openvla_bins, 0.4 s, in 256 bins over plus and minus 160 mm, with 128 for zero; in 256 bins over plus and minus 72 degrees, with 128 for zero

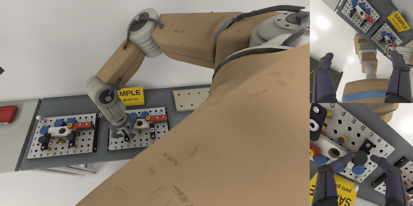R -132 129 657, 0 49 87, -79 54 -30, 41, tips 0 -29 146, 0 28 147. L -343 -15 234, 0 50 87, 66 -65 38, 126, tips 0 75 146, 0 -74 147. Base. Head -49 60. Camera 724, 0 -50 -87

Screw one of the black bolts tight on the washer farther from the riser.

128 128 128 128 86 53 80 128 129 128 128 128 128 128 128 128 128 128 128 255 128 128 128 128 128 128 128 128 128 128 128
